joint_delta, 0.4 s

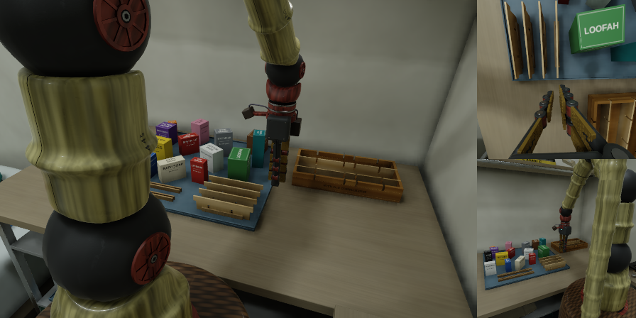R joints 24 4 34 101 0 41 78, 478 -203 85, 0 -1 -100, 98 -20 0, 13. Torso joints 142. Base. Camera -209 -159 515, 87 7 -49, 9 -100 1

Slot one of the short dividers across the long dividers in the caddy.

R395398524618507464608500 B500500500
